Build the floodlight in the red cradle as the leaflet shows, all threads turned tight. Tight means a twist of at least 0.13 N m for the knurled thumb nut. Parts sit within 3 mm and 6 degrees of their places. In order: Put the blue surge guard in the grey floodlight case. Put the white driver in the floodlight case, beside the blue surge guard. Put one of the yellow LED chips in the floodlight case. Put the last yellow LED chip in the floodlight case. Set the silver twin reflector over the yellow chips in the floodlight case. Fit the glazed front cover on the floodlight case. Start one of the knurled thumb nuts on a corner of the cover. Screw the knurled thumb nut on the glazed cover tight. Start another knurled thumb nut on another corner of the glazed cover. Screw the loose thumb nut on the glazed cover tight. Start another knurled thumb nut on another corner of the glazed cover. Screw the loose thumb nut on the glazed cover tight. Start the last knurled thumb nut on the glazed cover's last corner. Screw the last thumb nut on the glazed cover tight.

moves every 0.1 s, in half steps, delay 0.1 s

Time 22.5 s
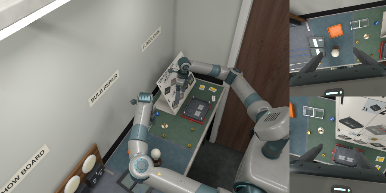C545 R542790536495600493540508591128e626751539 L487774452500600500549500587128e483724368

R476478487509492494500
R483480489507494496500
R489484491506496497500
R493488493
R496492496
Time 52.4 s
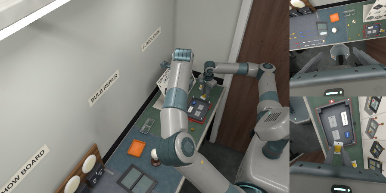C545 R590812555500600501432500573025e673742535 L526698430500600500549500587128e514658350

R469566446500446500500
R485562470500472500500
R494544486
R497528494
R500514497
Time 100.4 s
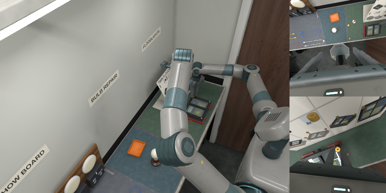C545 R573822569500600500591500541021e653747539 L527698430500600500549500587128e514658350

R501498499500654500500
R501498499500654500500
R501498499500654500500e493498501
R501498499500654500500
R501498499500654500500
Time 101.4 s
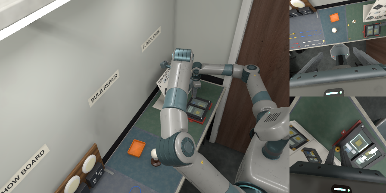C545 R573822569500600500508500400021e653747539 L526698430500600500549500587128e514658350

hold
hold
hold
hold
R501498499500500500510
R501498499500500500509
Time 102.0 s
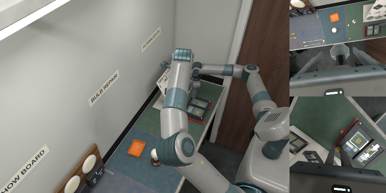C545 R573822569500600500504500400021e653747539 L526698430500600500549500587128e514658350

hold
hold
R499496496500484500500
R501496496500456500500
R501496496500420500500
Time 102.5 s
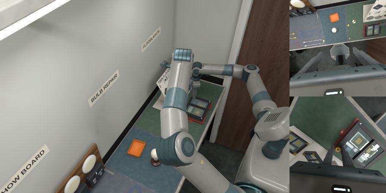C545 R573822569500600500507500400030e653747539 L527698430500600500549500587128e514658350

R503498497500386500500e497498500
R501496499501362501500
R500496497501350501500
R500496497500346500500
R500498497500344500500e493498501
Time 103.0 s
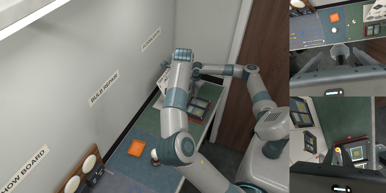C545 R573822569500600500570500429030e653747539 L527698430500600500549500587128e514658350

R500498497500344500500
R500498497500344500500
R501496499500344500500
R501496499500344500500
R501496499500344500500e493494501
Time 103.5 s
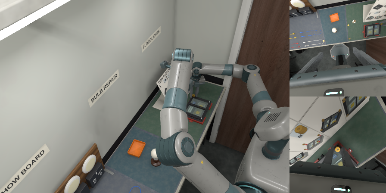C545 R573822569500600500593500537030e653747539 L526698430500600500549500587128e514658350

R500498497501344501500
R500498497501344501500
R500496497501344501500
R500496497501344499500
R500496497501344499500
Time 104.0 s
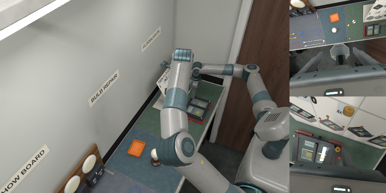C545 R573822569500600500513501599030e653746539 L526698430500600500549500587128e514659350

R500498497501344499500e494498500
R503498497500344500500
R503498497500344500500
R501496499500344500500
R500496497501344501500
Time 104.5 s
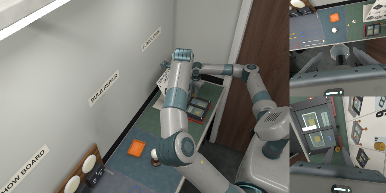C545 R573822569500600500427501568030e653746539 L526698430500600500549500587128e514658350

R500496497500344500500e497498500
R500498497500344500500
R500498497500344500500
R500496497500342500500
R501496499500354500500
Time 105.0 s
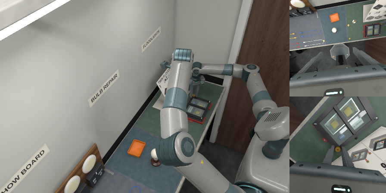C545 R573822569500600500409500459030e653746539 L526698430500600500549500587128e514658350

R501496499500386500500e497498500
R501498499500422500486
R500498497500456500500
hold
hold
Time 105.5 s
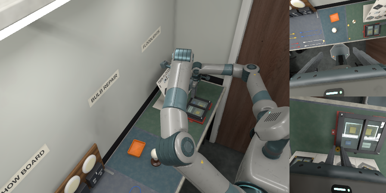C545 R573822569500600500452500412021e653746539 L527698430500600500549500587128e514658350

R500498497500510500493
R500498497500538500500
R500498497500574500500
R500498497501608501500
R500498497501634501500e500498500
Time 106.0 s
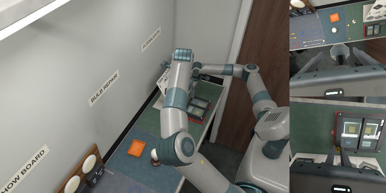C545 R573822569501600500440500420021e653746539 L527698430500600500549500587128e514658350

R500498497501648501500
R500498497500654500504
R500498497500654500500
R500498497500656500500
R500498497500656500500e497498500
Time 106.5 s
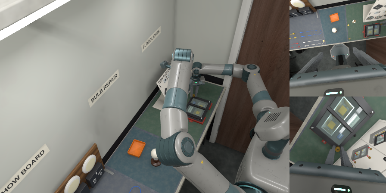C545 R573822569500600500400500504021e653746539 L526698430500600500549500587128e514658350

R500498497500656500500
R500498497500656500500
R500498497500656500500
R500498497500656500500
R500498497500656500500
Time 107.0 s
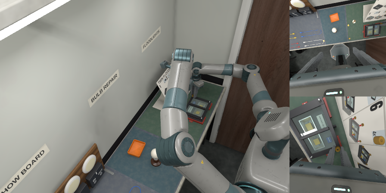C545 R573822569500600500455500589021e653746539 L527698430500600500549500587128e514659350

R500498497500656500500e497498500
R500498497500656500500
R500498497500658500500
R500498497500658500500
R500498497500656500500
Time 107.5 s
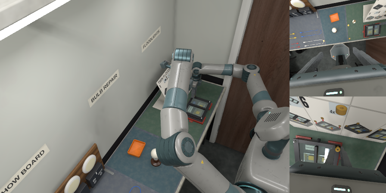C545 R573822569500600500556500583021e653746539 L527698430500600500549500587128e514658350

R500498497500656500500
R500498497500656500500e497498500
R500498497500656500500
R500498497500656500500
R500498497500656500500
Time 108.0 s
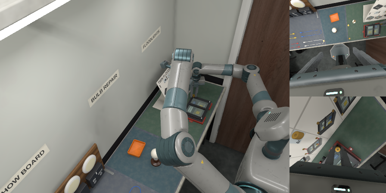C545 R573822569500600500600500491021e653747539 L527698430500600500549500587128e514658350

R500498497500656500500
R500498497500658500500
R500498497500650500500e497500500
R500498497500622500500
R500496497500586500500
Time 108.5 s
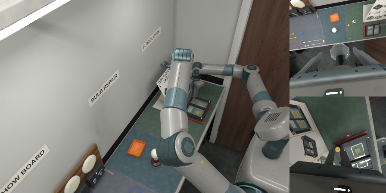C545 R573822569500600500541500409021e653748539 L527698430500600500549500587128e514658350

R500496497500550500500
hold
hold
hold
hold
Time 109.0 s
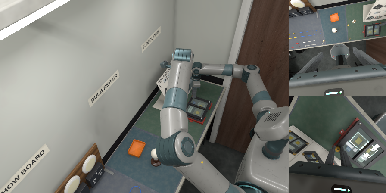C545 R573822569500600500504500400021e653747539 L526698430500600500549500587128e514658350

R500496497500500500510
R500498497500500500509
R501498499
hold
hold
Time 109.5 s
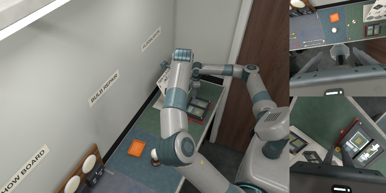C545 R573822569500600500504500400030e653747539 L526698430500600500549500587128e514658350

R501496499500482500500
R500496497500452500500
R500496497501414501500
R501498496501382501500
R501498496501362501500e496496501
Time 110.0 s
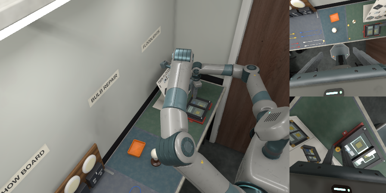C545 R573822569500600500531500405030e653747539 L526698430500600500549500587128e514658350

R501496496501350499500
R500496497501346499500
R500496497500344500500
R500498497500344500500
R501498499500344500500
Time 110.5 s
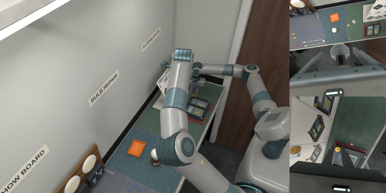C545 R573822569500600500597500476030e653747539 L526698430500600500549500587128e514658350

R501498499500344500500e497496500
R501496499500344500500
R500496497500344500500
R500496497500344500500
R500498497500344500500
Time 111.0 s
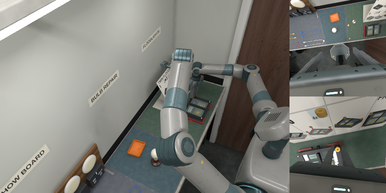C545 R573822569500600499568500573030e653747539 L526698430500600500549500587128e514658350

R501498499501344501500e496496501
R501498499501344501500
R501496499501344501500
R500496497503344500500
R501496496501344499500
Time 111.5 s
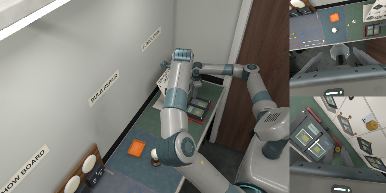C545 R573822569500600500459500591030e653746539 L527698430500600500549500587128e514659350

R500498497501344499500
R500496497500344500500e494500500
R500498497500344500500
R500496497500344500500
R501498496500342500500e497498500 L501500496
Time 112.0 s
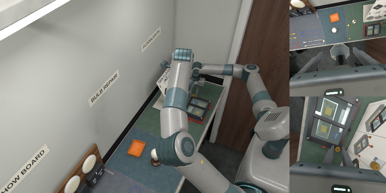C545 R573822569500600500402500520030e653746539 L527698430500600500549500587128e514658350

R501498499500342500500
R501496499500344500500
R501496499500358500500
R500496497500390500500
R500498497500426500486
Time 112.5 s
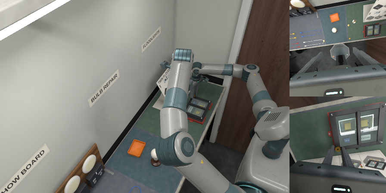C545 R573822569500600500438500421030e653746539 L527698430500600500549500587128e514658349

R500498497500460500500
hold
hold
R500498497500512500493
R500498497500540500504e497496500
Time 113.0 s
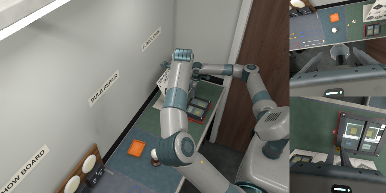C545 R573822569500600500453500412020e653747539 L527698430500600500549500587128e514658350

R500498497500576500500
R500498497500612500500
R500498497501636501500
R500498497501648501500e500500500
R500498497501652501500
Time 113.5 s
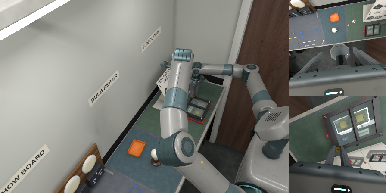C545 R573822569500600500406500465020e653746539 L527698430500600500549500587128e514658350

R500498497500654500500
R500498497500656500500
R500498497500656500500
R500498497500656500500e497496500
R500498497500656500500
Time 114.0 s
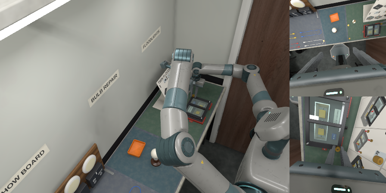C545 R573822569500600500417500556020e653747539 L527698430500600500549500587128e514659350

R500498497500658500500
R500498497500658500500
R500498497500656500500
R500498497500656500500
R500498497500656500500e497500500
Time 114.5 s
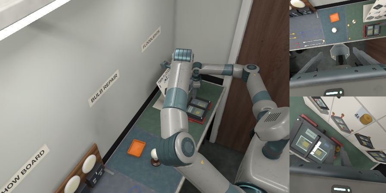C545 R573822569500600500508500600020e653747539 L527698430500600500549500587128e514659350

R500498497500656500500
R500498497500656500500
R500498497500656500500
R500498497500656500500
R500498497500658500500e497498500
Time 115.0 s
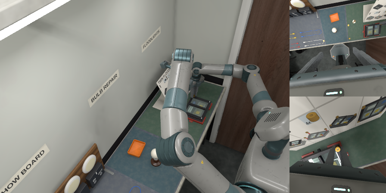C545 R573822569500600500591500541020e653747539 L527698430500600500549500587128e514659350

R500498497500658500500
R501498499500656500500
R501498499500656500500
R501498499500656500500
R501498499500656500500
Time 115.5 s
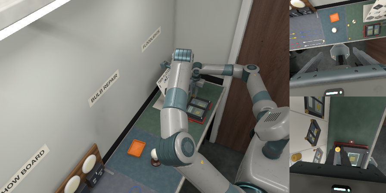C545 R573822569500600500580500440020e653747539 L526698430500600500549500587128e514658350

R501496499500648500500e493500501
R500496497500618500500
R500496497500582500500
R500496497500546500500
hold
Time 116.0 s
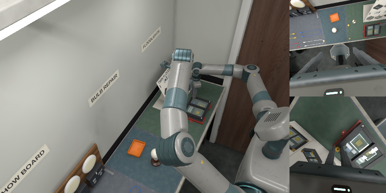C545 R573822569500600500510500400020e653747539 L526698430500600500549500587128e514658350

hold
hold
hold
R501496499500500500510
R501498499500500500509
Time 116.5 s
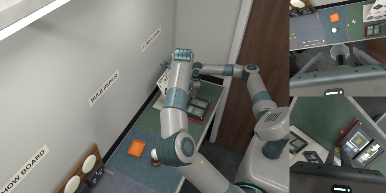C545 R573822569500600500504500400025e653747539 L527698430500600500549500587128e514658350

hold
R501498496500482500500
R501498496500454500500
R501496496500416500500
R500496497500386500500
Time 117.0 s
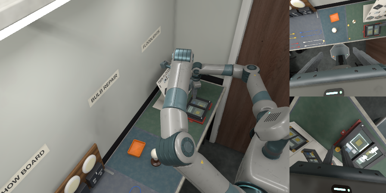C545 R573822569500600500517500401029e653747539 L526698430500600500549500587128e514658350

R500496497500364500500
R501498499500356500500e493496501
R501498499500350500500
R501496499500350500500
R500496497500348500500
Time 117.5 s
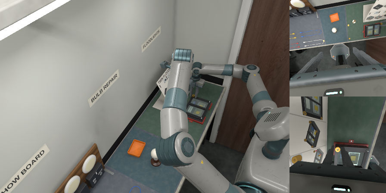C545 R573822569500600500593500463029e653747539 L526698430500600500549500587128e514659350

R500496497501348501500
R500498497501348501500e497500500
R501498499500350500500
R501498496501350499500
R500498497501350499500
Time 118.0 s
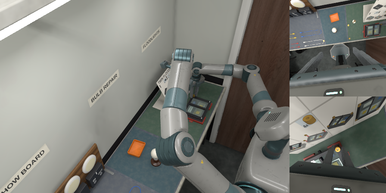C545 R573822569500600500585500552029e653747539 L527698430500600500549500587128e514658350

R500496497500348500500e497496500
R501496499500348500500
R501496499500348500500
R503496497500350500500
R500496497501372501500
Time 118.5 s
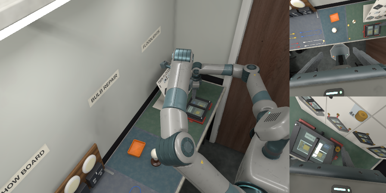C545 R573822569500600500499500600029e653747539 L526698430500600500549500587128e514658350

R500498497501404501484
R500498497500440500500
hold
hold
hold
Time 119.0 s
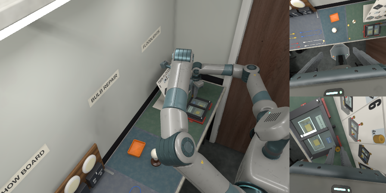C545 R573822569500600500448500585021e653747539 L527698430500600500549500587128e514658350

R500498497500518500490
R500498497500548500500e493496501
R500498497500586500500
R500498497500616500500
R500498497500638500500
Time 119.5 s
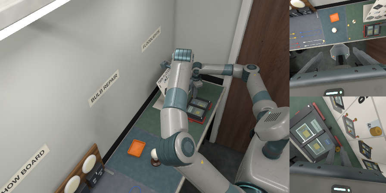C545 R573822569500600500473500596021e653746539 L527698430500600500549500587128e514658350

R500498497500648500500
R500498497500652500500e497500500
R500498497500654500500
R500498497500654500500
R500498497500654500500
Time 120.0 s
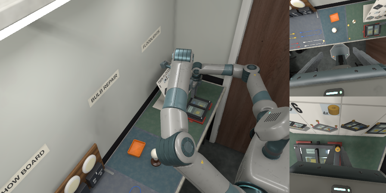C545 R573822569500600500567500575021e653747539 L527698430500600500549500587128e514658350

R500498497500654500500
R500498497500654500500e493498501
R500498497500632500500
R500496497500600500500
R500496497500572500500
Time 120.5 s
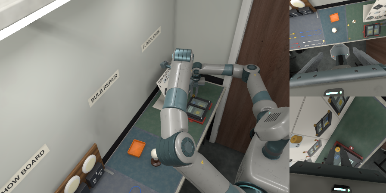C545 R573822569500600500599500485021e653747539 L527698430500600500549500587128e514659350

R500496497500558500500
R500496497500544500500
R500496497500528500500
hold
hold
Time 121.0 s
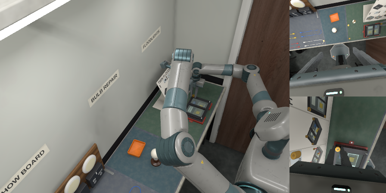C545 R573822569500600500589500454021e653747539 L527698430500600500549500587128e514659350

hold
hold
R501496499500524500500
R501496499500542500500
R501498499500542500500
hold
